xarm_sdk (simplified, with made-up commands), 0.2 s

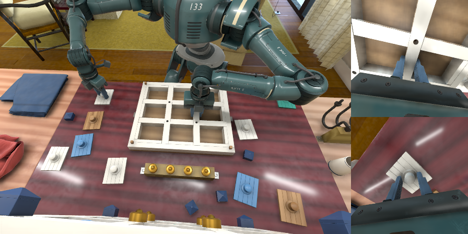R 479 -221 23, 0 1 -100, -2 100 1, 37. L 335 216 33, 0 0 -100, -50 86 0, 23. Base. Camera 691 362 599, -44 -32 -84, -56 83 -2
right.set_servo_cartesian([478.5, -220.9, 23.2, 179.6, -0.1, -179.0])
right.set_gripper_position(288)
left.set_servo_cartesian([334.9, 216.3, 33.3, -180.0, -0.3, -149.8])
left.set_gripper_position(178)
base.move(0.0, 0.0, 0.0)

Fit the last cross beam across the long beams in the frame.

right.set_servo_cartesian([478.6, -220.9, 23.4, 179.6, -0.1, -179.0])
right.set_gripper_position(11)
left.set_servo_cartesian([335.2, 216.5, 33.2, -180.1, 0.2, -149.8])
left.set_gripper_position(294)
